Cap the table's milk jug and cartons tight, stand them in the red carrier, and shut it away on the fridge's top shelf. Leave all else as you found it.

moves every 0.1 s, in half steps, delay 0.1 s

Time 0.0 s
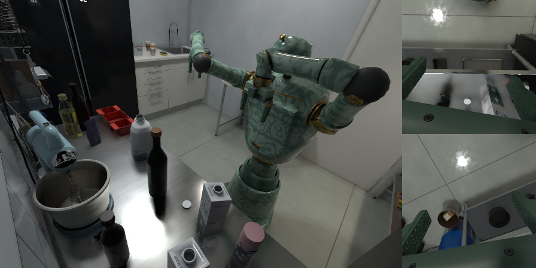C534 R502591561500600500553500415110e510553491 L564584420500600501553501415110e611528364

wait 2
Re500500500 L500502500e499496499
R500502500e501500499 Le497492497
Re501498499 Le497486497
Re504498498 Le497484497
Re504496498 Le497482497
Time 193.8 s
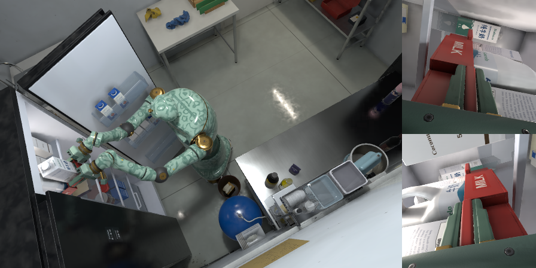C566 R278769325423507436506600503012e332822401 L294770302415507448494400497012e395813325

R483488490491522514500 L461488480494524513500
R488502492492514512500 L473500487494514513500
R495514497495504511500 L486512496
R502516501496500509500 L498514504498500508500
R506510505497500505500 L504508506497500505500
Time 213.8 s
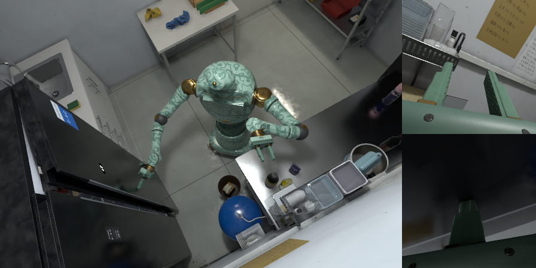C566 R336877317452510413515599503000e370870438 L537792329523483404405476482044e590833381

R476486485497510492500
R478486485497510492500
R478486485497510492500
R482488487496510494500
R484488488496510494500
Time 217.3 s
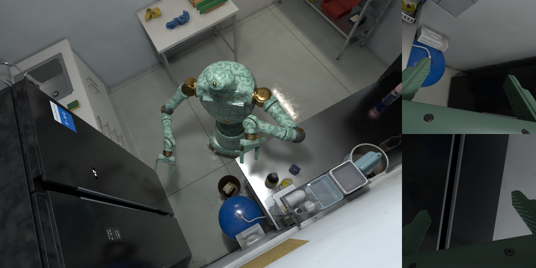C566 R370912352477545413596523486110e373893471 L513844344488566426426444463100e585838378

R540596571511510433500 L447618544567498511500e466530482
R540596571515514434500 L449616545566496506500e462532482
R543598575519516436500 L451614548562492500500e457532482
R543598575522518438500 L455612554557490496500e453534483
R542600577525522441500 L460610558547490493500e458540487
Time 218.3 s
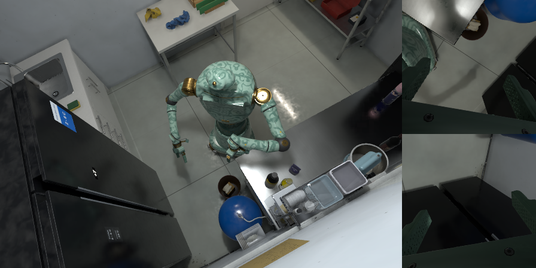C566 R390960389512578439560445442110e380897492 L493899372493599491438488423100e568857373

R535596582536542464500 L488590578498488510500
R534596584539544467500 L490592579497488512500
R533594581539548474500 L498592576498486514500
R533596581539550478500 L505596575498486514500e527590570
R531594580536552484500 L515598567500486515500
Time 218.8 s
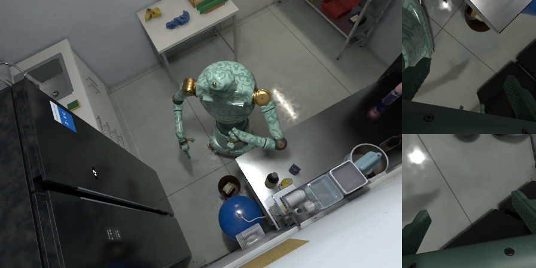C566 R399985411517591461513459410110e391904497 L491923393485598487449481416100e568878382

R530594582536552488500 L524600562500486515500
R529596584536554493500 L535600554501486516500
R530594582535556496500 L543602551503488517500
R529592580530556501500 L548600544503488517500
R527592579528556506500 L551600541503488517500
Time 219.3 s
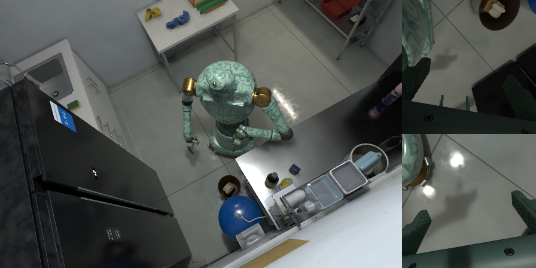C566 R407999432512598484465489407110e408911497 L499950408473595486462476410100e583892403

R526586576524554511500 L550594539506488516500
R523574564519548511500 L545582532507490514500e539488536
R518556548514536509500 L533562524504494511500e525492523
R509532528507522508500 L520538514502496505500
R502514514 L510516507501498503500
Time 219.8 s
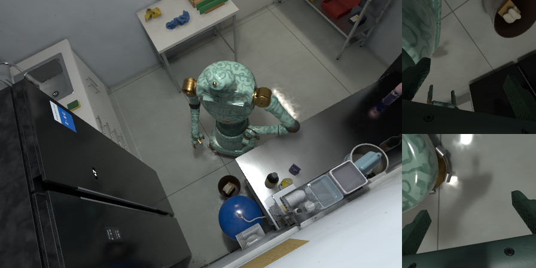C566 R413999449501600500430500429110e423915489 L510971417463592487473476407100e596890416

hold
R498500499502500501500
hold
hold
hold
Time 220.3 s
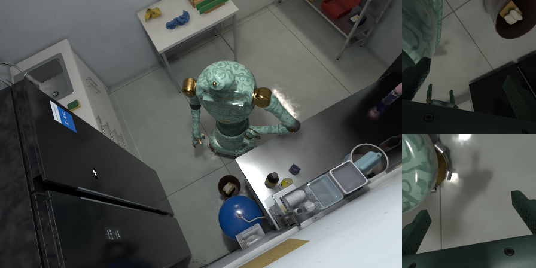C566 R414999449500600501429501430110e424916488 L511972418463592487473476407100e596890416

L500500500
hold
R498500499
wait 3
B499501502
B496504509
B492509520
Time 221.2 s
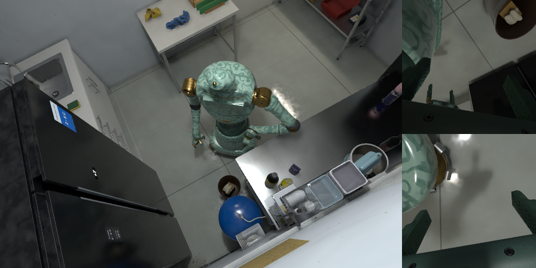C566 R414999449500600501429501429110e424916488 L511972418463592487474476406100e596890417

B488514532
B484518542
B480522551
B476526560
B473528567
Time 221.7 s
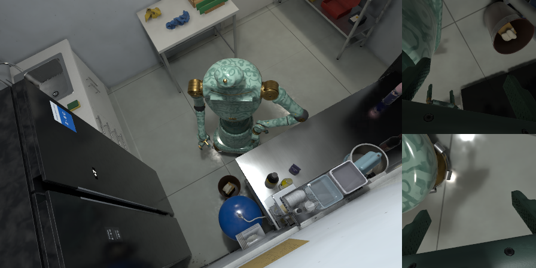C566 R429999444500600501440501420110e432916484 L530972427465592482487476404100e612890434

B470531573
B468533578
B467534580
B466535583
B465535584
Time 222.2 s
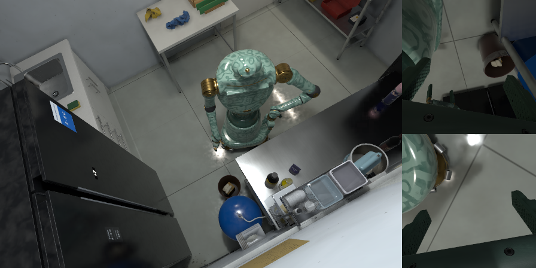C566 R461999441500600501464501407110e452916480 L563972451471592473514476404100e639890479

B465535583
B467533579
B469531575
B472529569
B475527562
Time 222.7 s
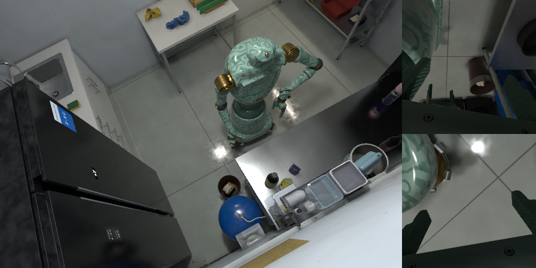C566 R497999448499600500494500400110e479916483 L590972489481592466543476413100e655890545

B478524555
B482519546
R498500499 B486515536
B490511525
B495507515
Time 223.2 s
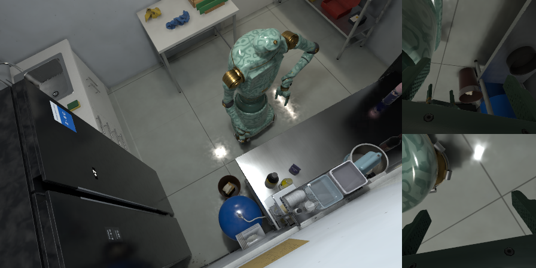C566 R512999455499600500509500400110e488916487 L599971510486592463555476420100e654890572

B499503507
B502504508
B505507517
B509512529
B512517539
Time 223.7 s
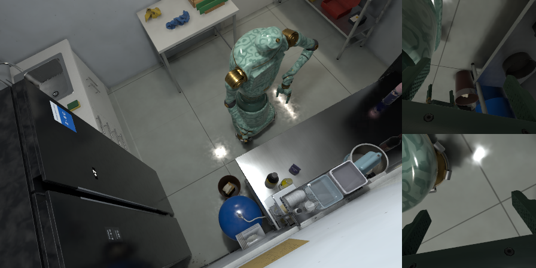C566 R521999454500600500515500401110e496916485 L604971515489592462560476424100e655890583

B514522548
B516526557
B517529565
B519532570
B521535576
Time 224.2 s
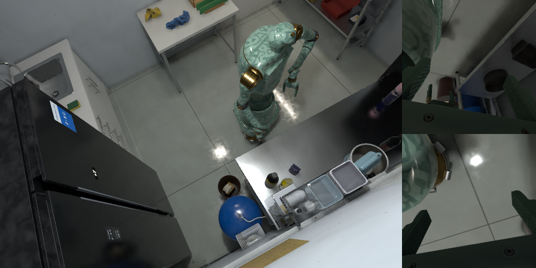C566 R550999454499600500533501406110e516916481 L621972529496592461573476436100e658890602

B521536580
B522538584
B522538583
B522538583
B522537582
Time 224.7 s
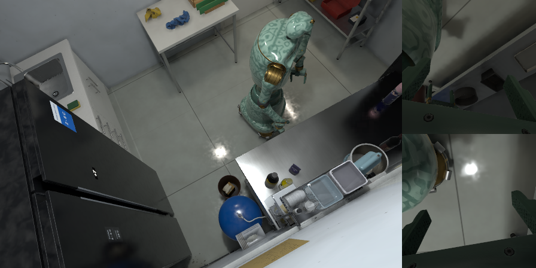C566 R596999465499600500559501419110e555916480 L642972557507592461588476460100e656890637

B522536581
B520534576
B519532572
B518530565
B516526557
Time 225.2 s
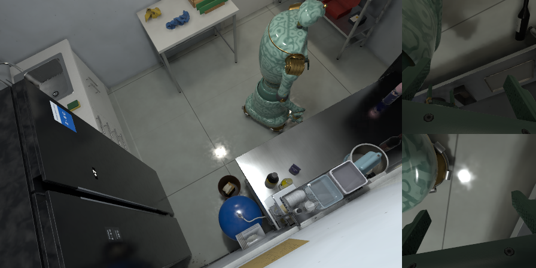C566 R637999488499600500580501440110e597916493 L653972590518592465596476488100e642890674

B514522549
B511517539
B508513529
B505508519
B503503509
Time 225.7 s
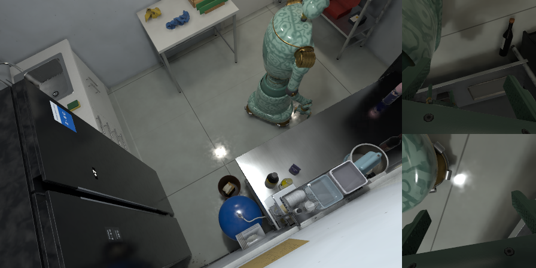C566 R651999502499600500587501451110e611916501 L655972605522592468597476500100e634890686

B503500505
B505499509
B510498517
B515497525
B519496533
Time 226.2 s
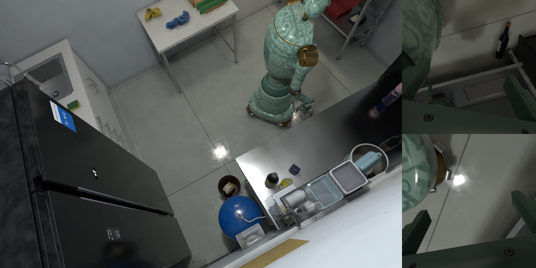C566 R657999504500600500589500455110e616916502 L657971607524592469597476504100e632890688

B523496540
B526495546
B530495551
B532494556
B535494560
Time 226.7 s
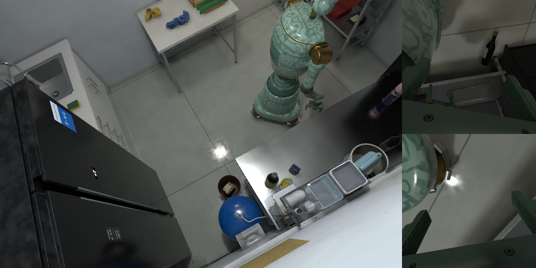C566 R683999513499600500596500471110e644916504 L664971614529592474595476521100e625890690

B536494563
B537494563
B538494565
B537494564
B537494564
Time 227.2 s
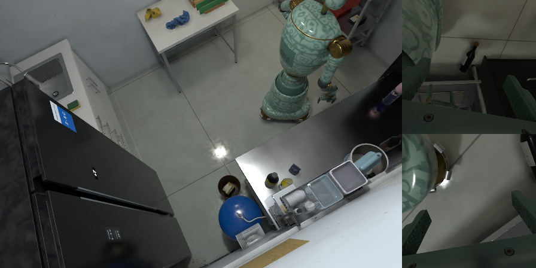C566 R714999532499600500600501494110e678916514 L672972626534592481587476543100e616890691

B536494562
B535494559
B531495554
B529495550
B525495545
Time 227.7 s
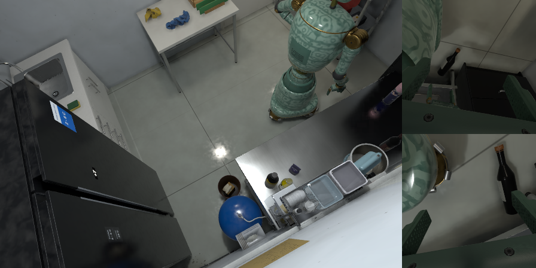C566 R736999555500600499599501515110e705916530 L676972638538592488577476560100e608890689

B522496539
B518497531
B514497524
B510498517
B505499508
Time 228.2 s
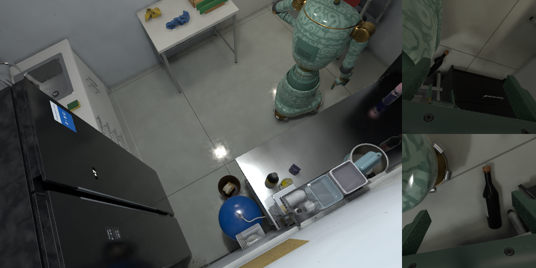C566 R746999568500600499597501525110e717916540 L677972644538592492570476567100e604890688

hold
hold
hold
hold
R500500500
R498504499 L500504500
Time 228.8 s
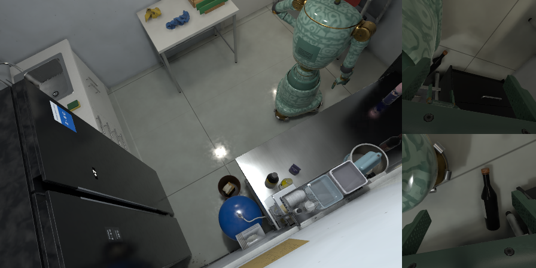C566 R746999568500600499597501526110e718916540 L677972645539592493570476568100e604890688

R498512499e500512500 L500514500e494516495
R498524499e499524497 L498524499e491530491
R499532497e499534497 L498532499e490540493
R499538497e502538501 L500536500500500500500e494542495
R498546499499500502500e506540507 L501544498e494546493
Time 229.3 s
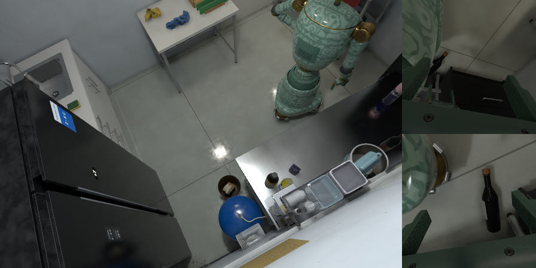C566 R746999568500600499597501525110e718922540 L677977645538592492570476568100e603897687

R498554499e512544512 L501554498e497552492
R500548500e506544505 L498550499e497548497
R501544498e502542501 L500544500500500500500e496546498
R499542497e500542500 L498542499e496546498
R500544500e502542501 L500544500e496546498
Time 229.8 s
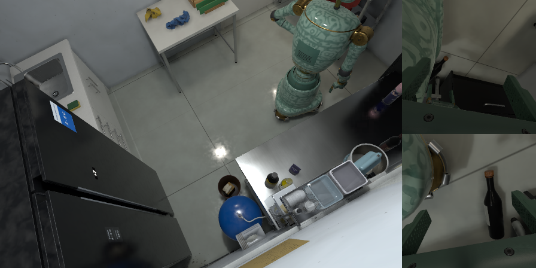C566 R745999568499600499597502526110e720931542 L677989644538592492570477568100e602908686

R500542500e502542501 L500542500e498544499
R500542500e503542499 L498542499e498544499
R500542500e502540501 L500542500e498544499
R500540500e502540501 L500540500e498544499
R500542500e503540503 L500542500e499544497
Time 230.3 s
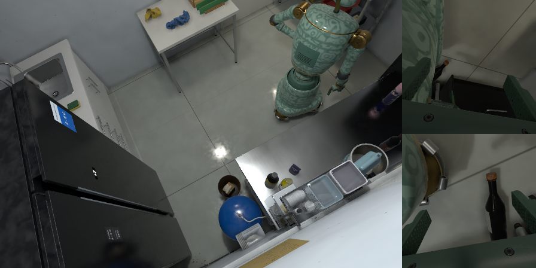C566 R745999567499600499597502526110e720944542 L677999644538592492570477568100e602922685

R498542499e504540502 L500542500e498542499
R498542499e504540502 L500542500e500544500
R500538500e503540499 L500538500e500542500
R500542500e504540502 L500540500e498542499
R498544499e505542504 L500544500e499544497
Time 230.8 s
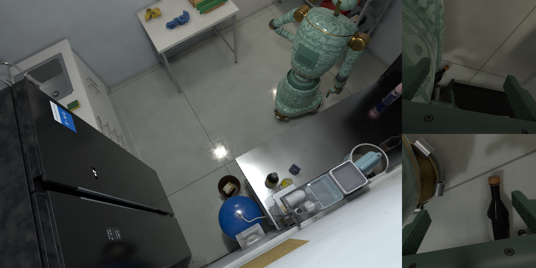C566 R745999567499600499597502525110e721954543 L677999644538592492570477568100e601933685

R500542500e503540503 L500542500e499542497
R500542500e503540503 L498542499e499542497
R500542500e505540504 L500542500e499542497
R500542500e505540503 L500542500e501542498
R500542500e505540503 L500542500e499542497
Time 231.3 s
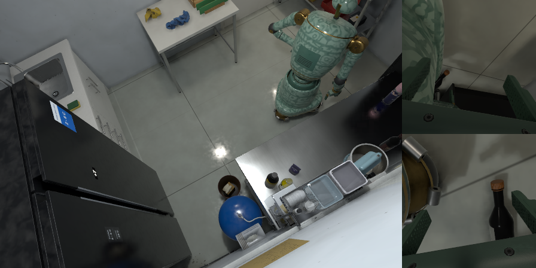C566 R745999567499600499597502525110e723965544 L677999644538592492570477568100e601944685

R502542501e505540504 L500544500e499542497
R501542503e505540504 L502542501500498500500e500540496
R501540503e505540504 L500540500e500540496
R502542501e506540505 L500542500e498538495
R502540501e505538504 L502540501e499538493
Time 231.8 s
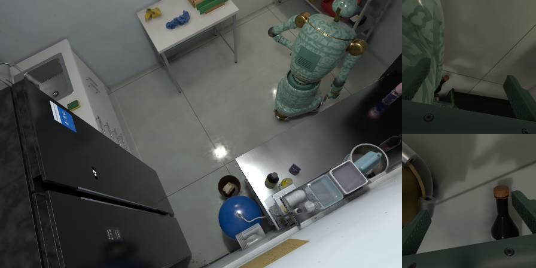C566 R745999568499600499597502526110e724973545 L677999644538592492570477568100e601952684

R502536501e503536499 L502536501e496536494
R501526503501500498500e498530495 L502526501501500498500e494530495
R501518503e499520497 L502516501e494518493
R503508503e500508500 L500508500e495506491
hold
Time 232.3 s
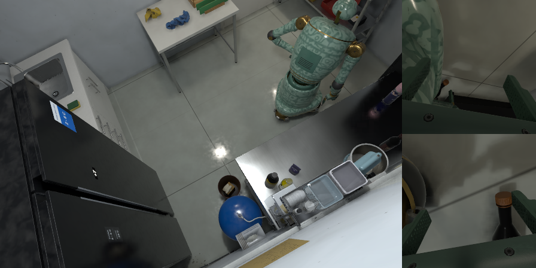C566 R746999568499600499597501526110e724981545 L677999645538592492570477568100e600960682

hold
L500500500
hold
L500500500500500500470
R498504499 L505504503500502500500
R500510500503500499500 L515508507497506501500
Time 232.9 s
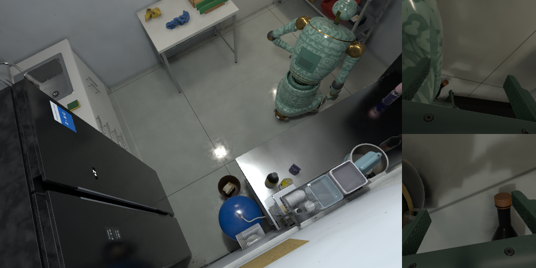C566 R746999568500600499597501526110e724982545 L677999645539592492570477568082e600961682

R501520498 L531518514495512502500
R503528499 L547528522492520503500
R500526500500502500500 L564538529491524505500
R500518500 L573542534490528507500
L576544535490530508500
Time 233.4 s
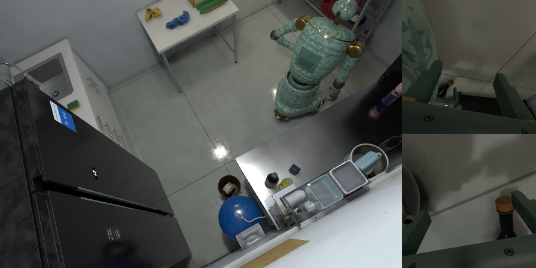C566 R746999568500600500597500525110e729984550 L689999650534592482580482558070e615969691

R500502500 L575544537489530510500
L575546539490530511500
L573544538492530512500
R500500500 L569540536495528511500
L562534533497524512500
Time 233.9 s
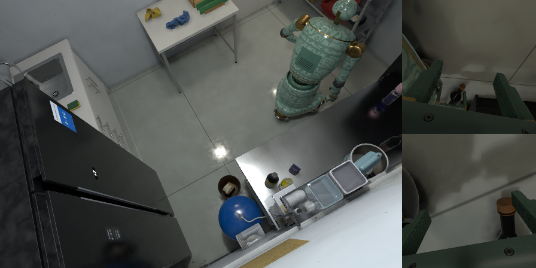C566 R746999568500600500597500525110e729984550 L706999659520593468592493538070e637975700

L543526522498518508500
L530516516498512504500
L513508506499506502500
hold
hold
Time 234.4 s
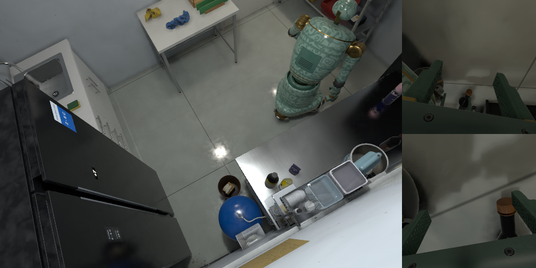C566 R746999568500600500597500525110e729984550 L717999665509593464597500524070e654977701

hold
B500498500
B498489499
B495476498
B493462496
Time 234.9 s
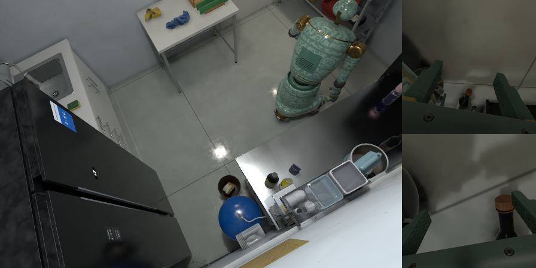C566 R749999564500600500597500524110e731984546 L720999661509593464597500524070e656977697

B491452495
B490445495
L500498500 B489444495
B490446495
B491454496
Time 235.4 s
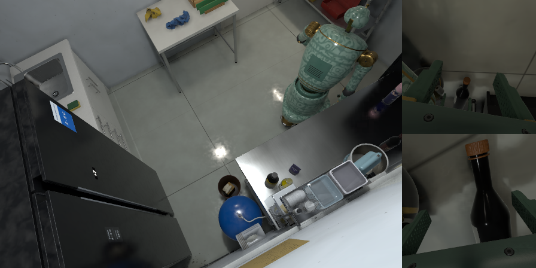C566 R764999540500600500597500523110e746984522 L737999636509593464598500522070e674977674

B494465497
B496479498
hold
hold
hold
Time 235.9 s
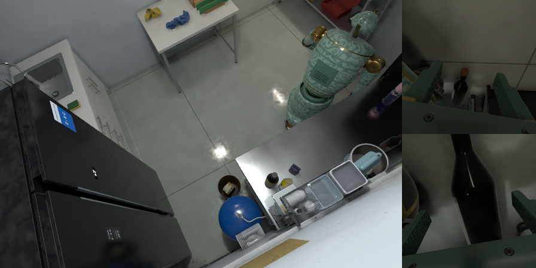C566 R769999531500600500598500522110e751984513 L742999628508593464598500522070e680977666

hold
hold
R501500498500500500488
R503504499
R506508496498500499500
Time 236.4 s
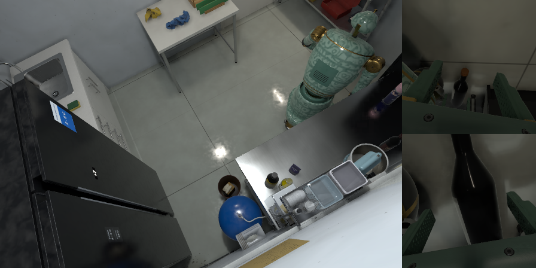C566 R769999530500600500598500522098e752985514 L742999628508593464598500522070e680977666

R507512494
R509516495
R509518495
R508520497498502499500
R503520497
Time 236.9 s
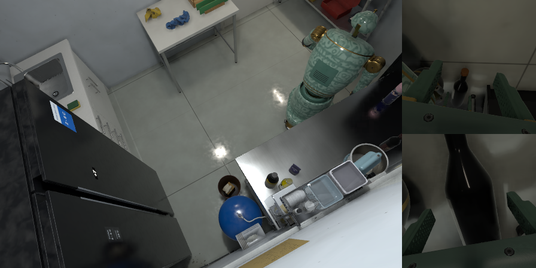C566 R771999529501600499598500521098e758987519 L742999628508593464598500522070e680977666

R499520502499500502500
R500518500
R500512500
R501504498e528502539
R501500498e514500522
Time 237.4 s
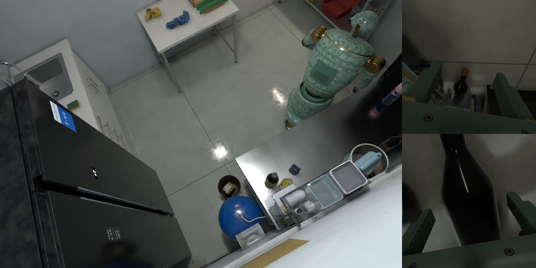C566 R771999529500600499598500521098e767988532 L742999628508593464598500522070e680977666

Re505500509
hold
hold
hold
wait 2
R500500500503500499460
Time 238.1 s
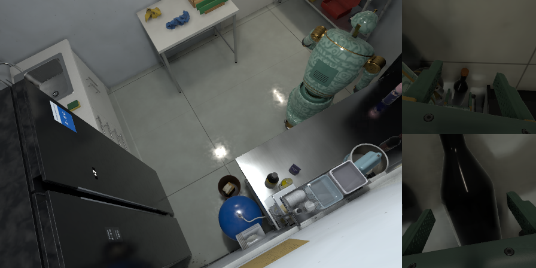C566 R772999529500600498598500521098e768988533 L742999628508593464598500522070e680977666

R500500500503500499460e499500497
R500500500503500499460e501500503
R499500502502500501460
R501500503500500500490
R501502503500502500490
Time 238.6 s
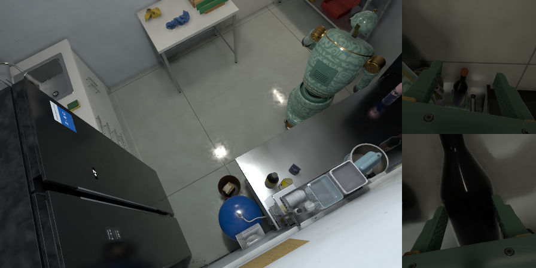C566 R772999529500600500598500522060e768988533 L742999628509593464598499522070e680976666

R501502503500502500490
hold
hold
R500502500500500500500 L500500500
hold
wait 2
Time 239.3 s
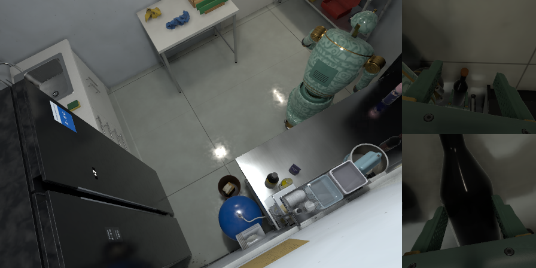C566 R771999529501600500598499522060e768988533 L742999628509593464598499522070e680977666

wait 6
R500500500
hold
hold
hold
hold
R497500501502500501500e492500483 L500500500
R498498499e485500466
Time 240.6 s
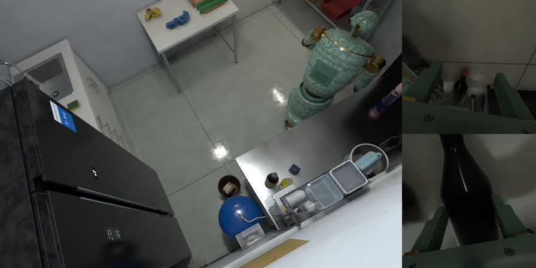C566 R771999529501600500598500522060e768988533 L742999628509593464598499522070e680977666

R499496497504500502500e483498461
R502496496e487498470
R503496497502500501490
R503496497502500501490
R502498496502500501490
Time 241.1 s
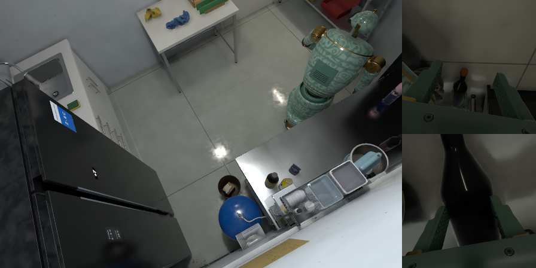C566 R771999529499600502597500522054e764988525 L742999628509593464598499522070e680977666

R501502498500500500460
R501502498499500497460
R499502497501500498460
R499502497500500500500
hold
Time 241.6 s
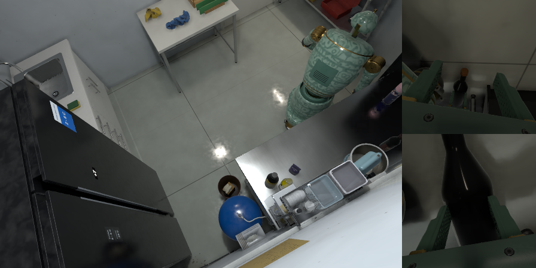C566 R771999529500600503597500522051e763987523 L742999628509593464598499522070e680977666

hold
hold
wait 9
R501504498496502498505
R500504500495502497500
R501504503
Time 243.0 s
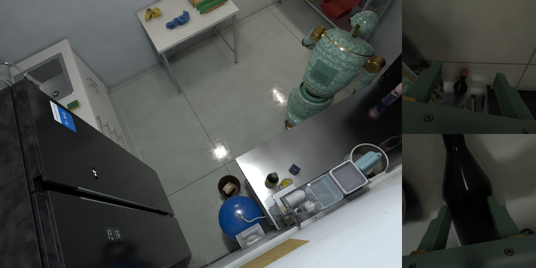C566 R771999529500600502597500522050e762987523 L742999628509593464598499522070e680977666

R499504506
R499504511
R499504517
R497504521500502500500
R497504525
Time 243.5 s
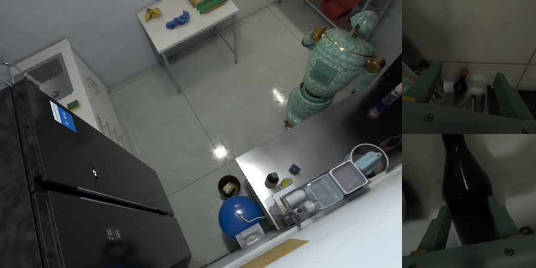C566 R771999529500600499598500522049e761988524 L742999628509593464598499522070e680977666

R496504527
R496504527
hold
hold
hold
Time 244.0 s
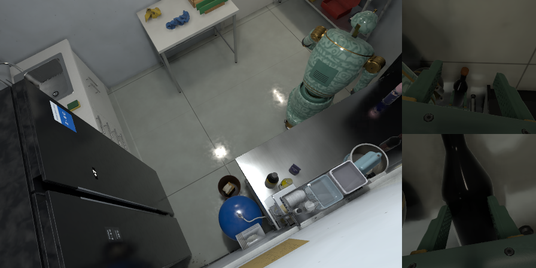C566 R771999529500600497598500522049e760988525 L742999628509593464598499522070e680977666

B501502500
B504506500
B507512500
B511519500
B515525500
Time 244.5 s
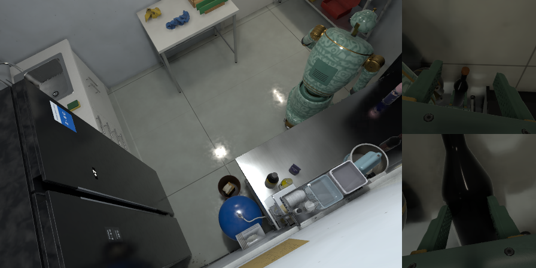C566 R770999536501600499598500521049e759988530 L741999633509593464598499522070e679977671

B519530500
B521534500
B522538500
B524541500
B525541500
